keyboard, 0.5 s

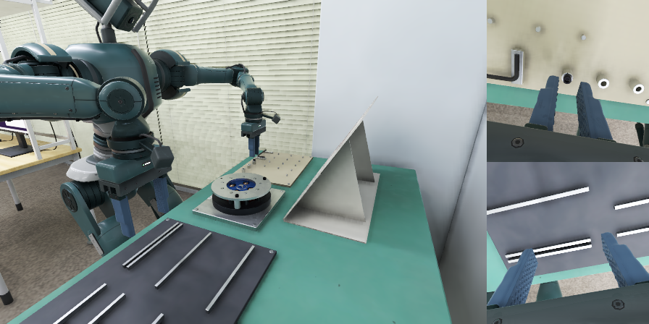R -182 250 401, 0 100 1, -46 1 -89, 71. L 31 315 943, -1 100 0, -51 0 -86, 21. Base. Camera 363, -1 35 94, 100 3 0

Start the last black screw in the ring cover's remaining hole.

L> a1 f12 w1 x3
